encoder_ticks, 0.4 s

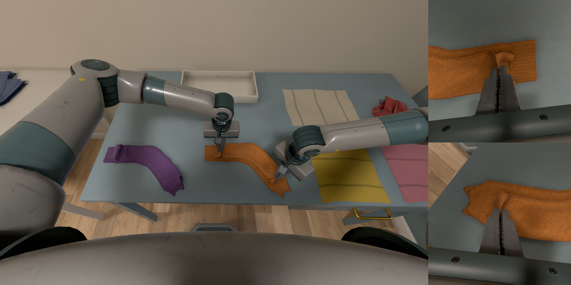R joints 77 54 -116 135 -123 71 -36, 376 -259 852, 0 0 -100, 83 56 0, 3. L joints 77 12 -106 101 73 -74 93, 501 -27 853, 0 0 -100, 1 100 0, 3. Torso joints 799. Base. Head 0 58. Camera 125 -2 1509, 53 0 -85, 0 -100 0
2924,2661,729,3582,652,2860,1640,3,2929,2184,839,3200,2883,1202,3105,3,799,0,0,2048,2048,2707

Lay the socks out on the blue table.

2897,2650,724,3582,619,2857,1661,3,2913,2189,829,3209,2863,1209,3117,1,799,0,0,2048,2050,2707
